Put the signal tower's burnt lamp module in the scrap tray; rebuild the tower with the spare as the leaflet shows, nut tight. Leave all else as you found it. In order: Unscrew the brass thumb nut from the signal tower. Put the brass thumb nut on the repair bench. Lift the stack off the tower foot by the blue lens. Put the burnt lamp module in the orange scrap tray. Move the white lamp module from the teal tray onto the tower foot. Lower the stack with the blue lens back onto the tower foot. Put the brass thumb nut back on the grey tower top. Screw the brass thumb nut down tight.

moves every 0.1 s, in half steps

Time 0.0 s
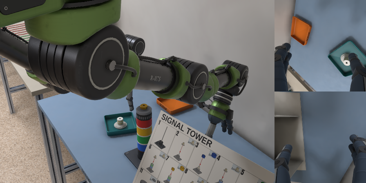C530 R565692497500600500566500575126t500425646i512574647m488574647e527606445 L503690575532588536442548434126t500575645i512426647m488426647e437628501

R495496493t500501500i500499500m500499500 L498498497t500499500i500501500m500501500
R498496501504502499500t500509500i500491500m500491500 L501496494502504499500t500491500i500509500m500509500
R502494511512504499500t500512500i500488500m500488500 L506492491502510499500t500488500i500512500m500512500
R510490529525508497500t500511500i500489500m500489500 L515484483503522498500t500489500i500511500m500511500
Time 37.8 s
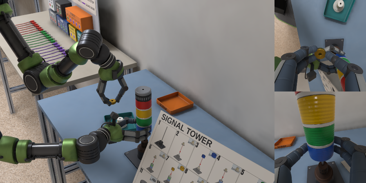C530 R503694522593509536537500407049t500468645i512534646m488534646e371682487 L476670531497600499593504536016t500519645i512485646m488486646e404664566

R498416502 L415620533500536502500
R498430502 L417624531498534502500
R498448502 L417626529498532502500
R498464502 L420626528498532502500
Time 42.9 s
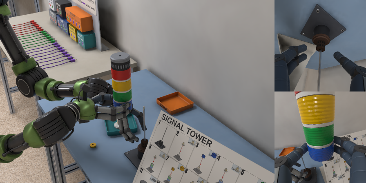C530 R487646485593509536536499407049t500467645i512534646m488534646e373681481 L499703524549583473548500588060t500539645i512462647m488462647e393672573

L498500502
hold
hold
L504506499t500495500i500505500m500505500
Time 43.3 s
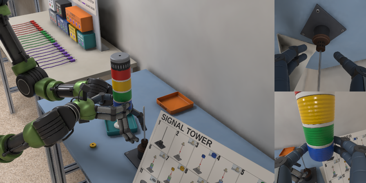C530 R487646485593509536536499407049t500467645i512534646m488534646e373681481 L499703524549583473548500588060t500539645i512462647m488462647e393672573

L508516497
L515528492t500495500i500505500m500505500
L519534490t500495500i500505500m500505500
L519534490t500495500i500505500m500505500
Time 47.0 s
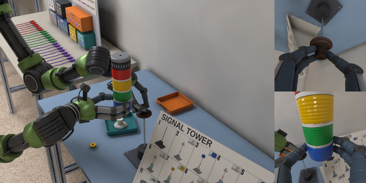C530 R487646485593509536537499407049t500466645i512533646m488533646e373681481 L504671522549583473548500588018t500520645i512483646m488486646e404664566

L500394512
L507408525
L519438555
L531468587
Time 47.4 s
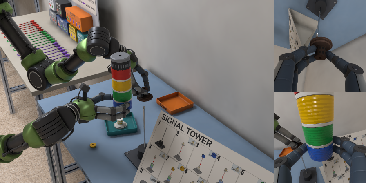C530 R487646485593509536536499407049t500466645i512533646m488533646e373681481 L506657526549583473548500587018t500520645i512483646m488486646e409659564

Rt500526493m500478494 L540500610
L544524623
L544548625
L542562623
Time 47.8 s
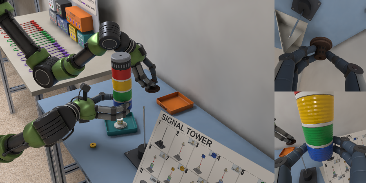C530 R487646485593509536537499407049t500466645i512533646m488533646e373681481 L513661546549583473548500587018t500520645i512483646m488486646e411662573

L543570621
L543574621
L543574621
L543576621t500490497i500505499m500510496
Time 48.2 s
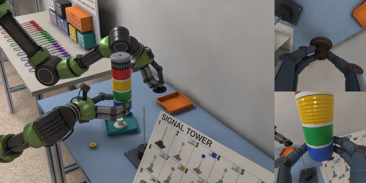C530 R487646485593509536537499407049t500466645i512533646m488533646e373681481 L520672563548583473549500587018t500520645i512483646m488486646e410665583

L543574621t500489496i500506498m500511495
L543574621500500500500t500487496i500508498m500513495
L541574620
L543574619t500487495m500513495
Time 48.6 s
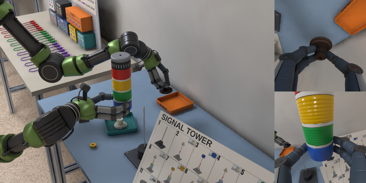C530 R487646485593509536537499407049t500466645i512533646m488533646e373681481 L529686585548583472549501587017t500519645i512483646m488487646e411666592

L543574619498498500500
L543574619
L541574616
L538576610500500500500
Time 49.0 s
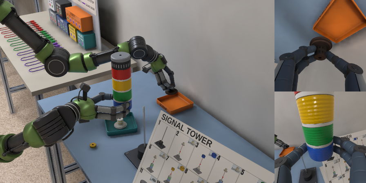C530 R487646485593509536537499407049t500466645i512533646m488533646e373681481 L535698602548583472548502588017t500519644i512483646m488487646e414663600

L531578589
L520578561
L510564534
L502548514
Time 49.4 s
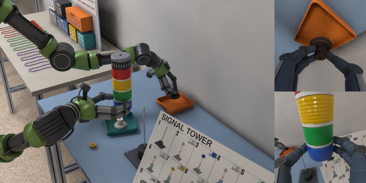C530 R487646486593509536536499407049t500466645i512533646m488533646e373681481 L540712615547583472549502587017t500519644i512483646m488487646e419660605

L499524504
L498510500t500492497i500505498m500510496
hold
hold
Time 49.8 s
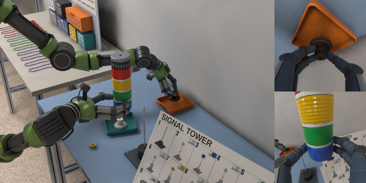C530 R487646485593509536536499407049t500466645i512533646m488533646e373681481 L540714615548583472548502588017t500519645i512483646m488487646e419659605

R498498500
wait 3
L498496500
hold
hold
L498500498502500502500
L498504498503500506500
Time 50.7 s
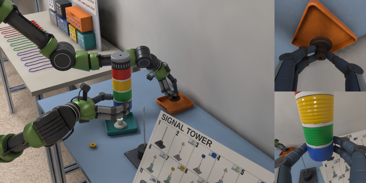C530 R487646485593509536536499407049t500466645i512533646m488533646e373681481 L540714615547584472548502588018t500519645i512483646m488487646e419659605

L500514498507500511500
L500522498508500513500
L500530498
L498530498
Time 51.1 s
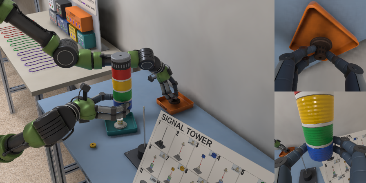C530 R487646485593509536536499407049t500466645i512533646m488533646e373681481 L541719614542587475548501588018t500519645i512483646m488487646e423655604

L498526500
L498518500
hold
hold
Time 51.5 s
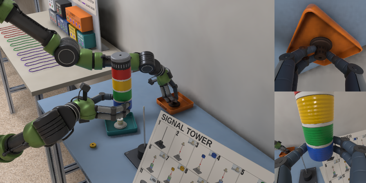C530 R487646485593509536536499407049t500466645i512533646m488533646e373681481 L541722614542588476548501588017t500519645i512483646m488487646e424654604

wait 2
Lt500496499i500502499m500505498
L498498502500498500500t500499500i500500501m500500501
Lt500501500i500498500m500499500
Lt500503500i500497500m500498500
Lt500504500i500496500m500497500
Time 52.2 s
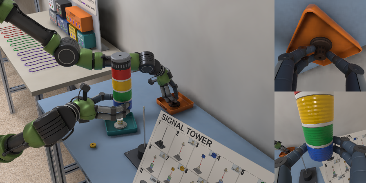C530 R487646485593509536536499407049t500466645i512533646m488533646e373681481 L541722614542588476548501588021t500521645i512481646m488485647e425654604

Lt500509500i500492500m500487500
L496486501t500516500i500481500m500479499
L494472501500502500500i500477500m500481500
L492444501t500509500i500486500
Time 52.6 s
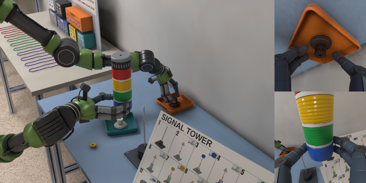C530 R487646485593509536537499407049t500466645i512533646m488533646e373681481 L541720615542588476548501588052t500535645i512465646m488468646e424655604

L484424498i500496500
L463420487
L435432471498500498500
L401456453
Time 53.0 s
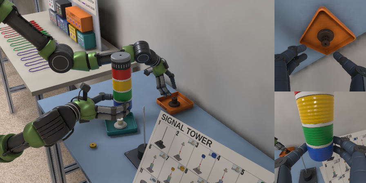C530 R487646485593509536537499407049t500466645i512533646m488533646e373681481 L534708612542587476548501588060t500538645i512461646m488463647e418661603

L375474439497500496500
L356486431
L348492428497502496500
L346492425499502496500
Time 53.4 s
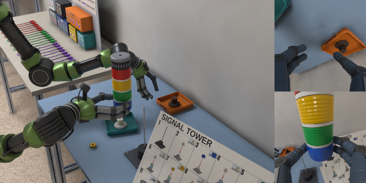C530 R487646485593509536537499407049t500466645i512533646m488533646e373681481 L512705601545586475548501588060t500539645i512461646m488463647e397674599

L349494424497500494500
L349494424
L350496426497500496500
L356496431499502496500
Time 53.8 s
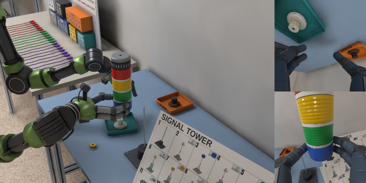C530 R487646485593509536537499407049t500466645i512533646m488533646e373681481 L487704588547584474548500588060t500539645i512461646m488463647e373681597

L369500434499502496500
L398516444
L433534457498500498500
L467542472
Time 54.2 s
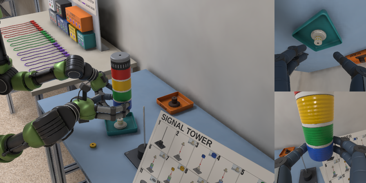C530 R487646485593509536536499407049t500466645i512533646m488533646e373681481 L471707580549583474548499588060t500539645i512461646m488463647e355683598

L490538483
L499526492
hold
hold
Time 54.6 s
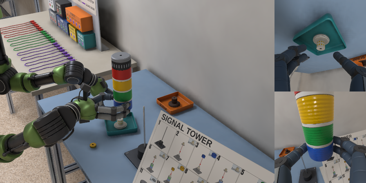C530 R487646485593509536537499407049t500466645i512533646m488533646e373681481 L471711578549583474548500588060t500539645i512461646m488463647e353683599

hold
hold
hold
L506508497t500495501i500505501m500505500
L515520494498502500500
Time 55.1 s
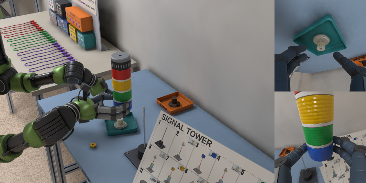C530 R487646485593509536536499407049t500466645i512533646m488533646e373681481 L471712578549583473548500588058t500538645i512462646m488463647e353683599

L526536489t500495500i500505500m500505500
L532546486t500495500i500505500m500505500
L530546486t500495500i500506500m500505500
L522538487t500495500i500505500m500505500
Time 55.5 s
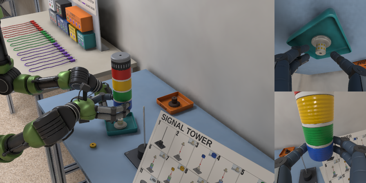C530 R487646485593509536536499407049t500466645i512533646m488533646e373681481 L476719576549583472549500587045t500531646i512469647m488469647e357683598

L511522493t500495500i500506500m500506500
L504510497t500495500i500506500m500506500
Lt500495500i500506500m500506500
Lt500495500i500506500m500506500
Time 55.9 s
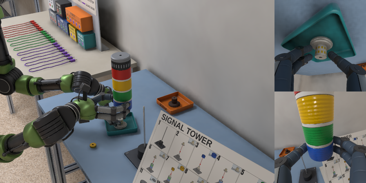C530 R487646485593509536536499407049t500466645i512533646m488533646e373681481 L478722574549583472549500587032t500525646i512475647m488476647e359683597

Lt500495500i500506500m500506500
Lt500495500i500506500m500506500
Rt500527492m500479495 Lt500495500i500506500m500506500
Lt500495500i500506500m500506500
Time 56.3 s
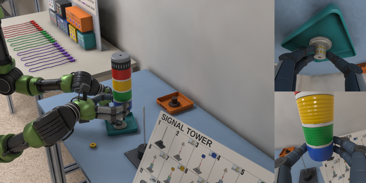C530 R487646485593509536536499407049t500466645i512533646m488533646e373681481 L478722574549583472549500587021t500520646i512481647m488483647e359683597

Lt500500499i500501500m500503500
Lt500493498i500505498m500504498
Lt500487495i500510496m500508496
Lt500483493i500513495m500511495
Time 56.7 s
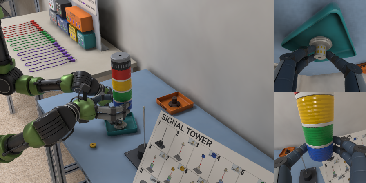C530 R487646485593509536536499407049t500467645i512533646m488533646e373681481 L478722574549583472549500587019t500519646i512482647m488484647e359683597

hold
L498496502t500485494i500513495m500511496
L498488502
L498474502t500490497i500510497m500508498
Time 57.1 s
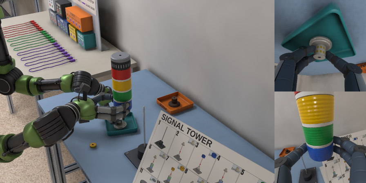C530 R487646485593509536537499407049t500467645i512533646m488533646e373681481 L478721575549583472549500587017t500518645i512482647m488485646e359683597

L498446500
L501420496i500511496
L509396479
L519384460
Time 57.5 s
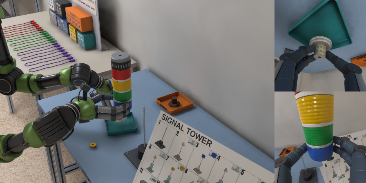C530 R487646485593509536536499407049t500467645i512533646m488533646e373681481 L478712574549583472549500587018t500518645i512482647m488485647e361683597

L528380439500500502500
L536380424t500489496m500508497
L540380414
L542380411500500502500m500507497
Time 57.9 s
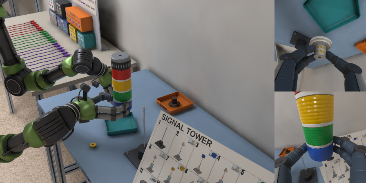C530 R487646485593509536536499407049t500467645i512533646m488533646e373681481 L484691562548583473549500587018t500518645i512482647m488485647e376681591

L542380411
L542382411500500502500
L542386411
L542394409
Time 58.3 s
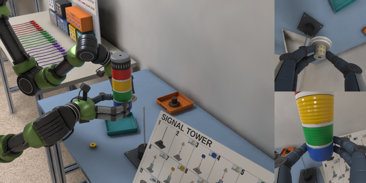C530 R487646485593509536536499407049t500467645i512533646m488533646e373681481 L491674549548584473548501587018t500518645i512482647m488485646e393674579

L543416407
L543442407
L540470410
L537490418
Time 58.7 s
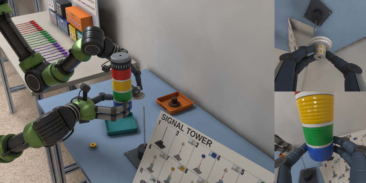C530 R487646485593509536536499407049t500467645i512533646m488533646e373681481 L499660532547584473548501588018t500518645i512482647m488485646e405664568

L529500435498500500500
L520504456m500508497
L511502475t500488496i500512496m500509497
Lt500490496i500511496m500507497
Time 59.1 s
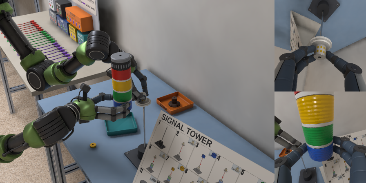C530 R487646485593509536536499407049t500467645i512533646m488533646e373681481 L503661523547584473548501588017t500518645i512482647m488485646e408660563

hold
hold
Lt500490497m500507498
hold
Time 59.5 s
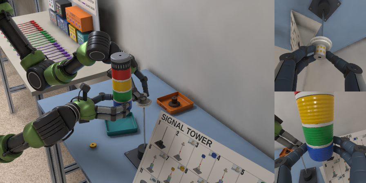C530 R487646485593509536537499407049t500467645i512533646m488533646e373681481 L504661522547584472548502588018t500518645i512482647m488485646e408660563

hold
hold
L497498506
hold
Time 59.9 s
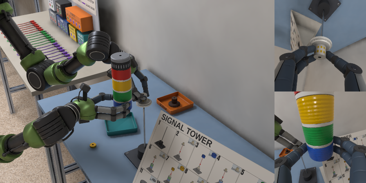C530 R487646485593509536536499407049t500467645i512533646m488533646e373681481 L504661522547584472548502587018t500518645i512482647m488485646e408660563

hold
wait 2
L498500502502500502500
L498504502501500504500
L498506502503500506500
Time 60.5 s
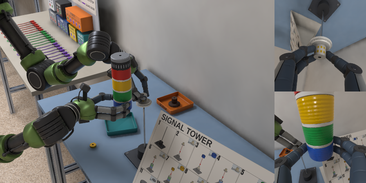C530 R487646485593509536536499407049t500467645i512533646m488533646e373681481 L504661522546584473548502587018t500518645i512482647m488485646e408659563

L498508502503500508500
L498510502503500508500
L498510502
L498512502
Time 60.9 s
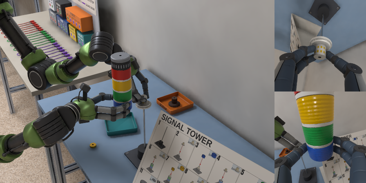C530 R487646485593509536536499407049t500467645i512533646m488533646e373681481 L504663522543587474548502588018t500518645i512482647m488485646e410658563

L498512502
L497512504
L497510504
L497508504
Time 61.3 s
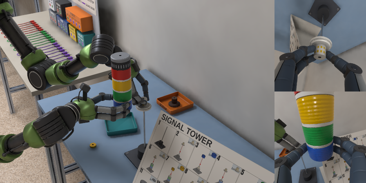C530 R487646485593509536536499407049t500467645i512533646m488533646e373681481 L504665522542587474548502587018t500518645i512482647m488485646e409659563

L498504502
hold
hold
hold
L498510502
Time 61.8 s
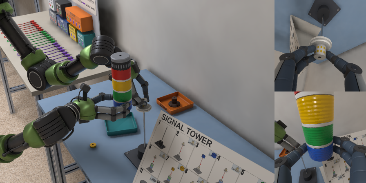C530 R487646485593509536536499407049t500467645i512533646m488533646e373681481 L504666522542587474548502588018t500518645i512482647m488485646e409659563

L498524502
L496550503
L496572503
L496590503
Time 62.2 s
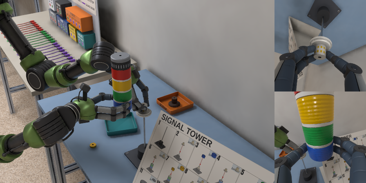C530 R487646485593509536536499407049t500467645i512533646m488533646e373681481 L504673522542587474548502588018t500518645i512482647m488485646e407661565

L497600504
L498604502
L497606504
L496606503t500488496i500512496m500508497
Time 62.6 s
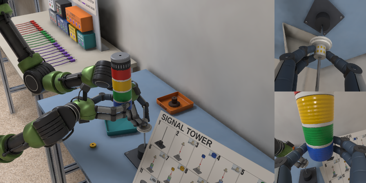C530 R487646485593509536536499407049t500467645i512533646m488533646e373681481 L504690522542587474548502588018t500518645i512482647m488485646e403665567

L496602503t500487495i500513495m500509496
L496592501t500485494i500514494m500510496
L496578501i500514495
L496556503
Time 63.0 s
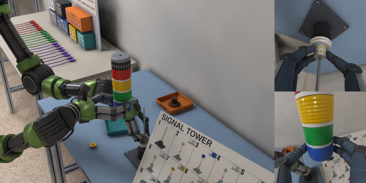C530 R487646485593509536536499407049t500467645i512533646m488533646e373681481 L504705522542587474548502588017t500518645i512482647m488486646e400667569

L496534503t500486495
L496516503
hold
hold
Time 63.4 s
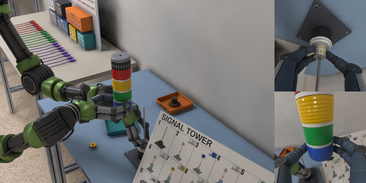C530 R487646485593509536536499407049t500467645i512533646m488533646e373681481 L504711522542587474548502587017t500518645i512482647m488486646e400667569

hold
Lt500489496i500511496m500507497
Lt500496499i500504499m500503499
L496498503500498500500t500501500i500499500m500499500
Lt500502500i500498500m500498500
R499498508 Lt500503500i500497500m500497500
R502502514 Lt500504500i500496500m500496500
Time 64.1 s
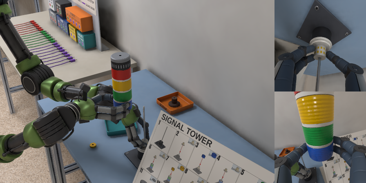C530 R487646485593509536536499407049t500467645i512533646m488533646e373681481 L504711522542587475548502588023t500521645i512480647m488482646e400667569

R509508527 L491494507500502500500t500512500i500488500m500485500
R513514538 L480488512t500512500i500485500m500485500
R521520555 L461478523i500490500
R525526568500500498500 L443468533502504500500m500495500
